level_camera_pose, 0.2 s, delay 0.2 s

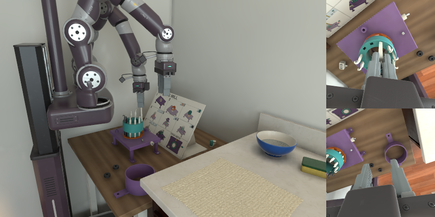R 6 221 875, 0 100 0, 39 0 -92, 36. L -109 341 1074, 3 100 0, -16 1 -99, 7. Base. Camera 599, 0 32 95, 100 -1 0
R501555469500600500539500408036 L473585518503600500484501401007 B500500500

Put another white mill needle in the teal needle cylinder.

R502555469499600500539500408036 L473590518503600501484501401000
